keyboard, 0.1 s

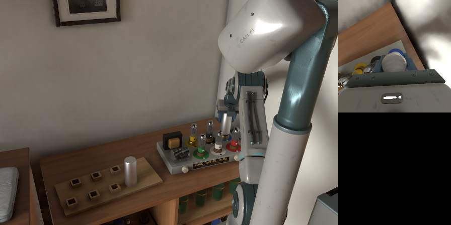R 300 783 1316, -1 93 37, 100 0 4, 51. Base. Camera 921, 2 50 87, 100 -3 0

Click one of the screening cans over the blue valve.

> f6 x10
